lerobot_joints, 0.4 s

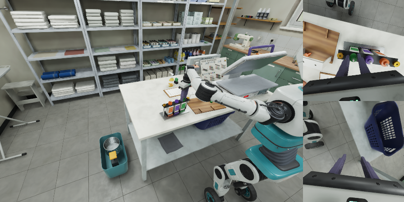R joints -43 19 23 130 -145 71 -72, 258 -360 728, 36 7 -93, 86 -40 30, 60. L joints 112 60 -114 79 -78 87 -135, 507 433 988, 0 0 -100, -48 88 0, 31. Torso joints 376. Base. Camera -244 915 1610, 76 -21 -61, -25 -97 3
{"right_j1.pos": -42.9, "right_j2.pos": 18.5, "right_j3.pos": 22.8, "right_j4.pos": 130.1, "right_j5.pos": -145.2, "right_j6.pos": 71.2, "right_j7.pos": -72.1, "right_grip.pos": 47, "left_j1.pos": 112.0, "left_j2.pos": 59.6, "left_j3.pos": -114.4, "left_j4.pos": 78.5, "left_j5.pos": -78.1, "left_j6.pos": 87.1, "left_j7.pos": -135.1, "left_grip.pos": 24, "t1.pos": 376.1, "forward.pos": 0.0, "left.pos": 0.0, "turn_left.pos": 0.0}

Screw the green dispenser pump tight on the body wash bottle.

{"right_j1.pos": -42.9, "right_j2.pos": 18.5, "right_j3.pos": 22.8, "right_j4.pos": 130.1, "right_j5.pos": -145.2, "right_j6.pos": 71.2, "right_j7.pos": -72.1, "right_grip.pos": 47, "left_j1.pos": 111.7, "left_j2.pos": 59.6, "left_j3.pos": -113.9, "left_j4.pos": 78.5, "left_j5.pos": -78.2, "left_j6.pos": 87.3, "left_j7.pos": -139.7, "left_grip.pos": 20, "t1.pos": 376.1, "forward.pos": 0.1, "left.pos": 0.0, "turn_left.pos": 0.0}
